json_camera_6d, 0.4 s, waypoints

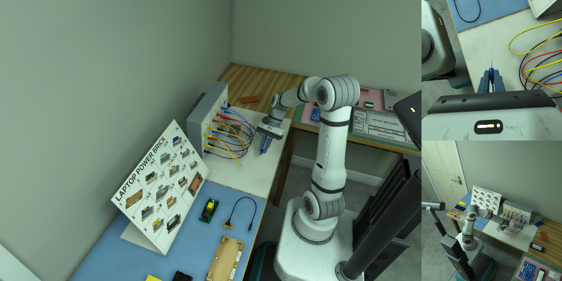R 235 41 1238, -28 91 30, -80 -40 44, 10. Base. Camera 965, -1 -73 -68
{"arm": {"position": [0.235, 0.041, 1.238], "rotation": [-0.523, 0.119, -0.844, -0.804, -0.399, 0.441], "gripper": 0.010}, "base": [0.000, 0.000, 0.000]}

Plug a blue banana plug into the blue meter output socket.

{"arm": {"position": [0.278, -0.065, 1.266], "rotation": [-0.763, -0.071, -0.643, -0.486, -0.592, 0.642], "gripper": 0.000}, "base": [0.000, 0.000, 0.000]}
